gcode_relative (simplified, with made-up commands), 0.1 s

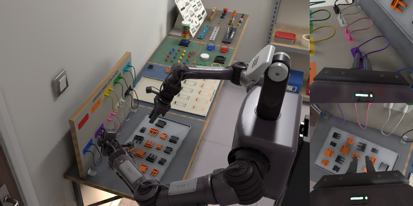R 557 -278 134, 41 19 -89, 41 -91 -1, 24. L 723 -98 132, 65 -67 -35, 0 46 -89, 10. Base. Camera 67 931 1276, 28 -73 -63, -93 -36 0

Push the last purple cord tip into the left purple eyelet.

T2 G91 G1 X1.4 Y-0.8 Z-0.2 A0.0 B0.0 C0.0 S0.0
M100 (base) -0.4 0.0 0.0
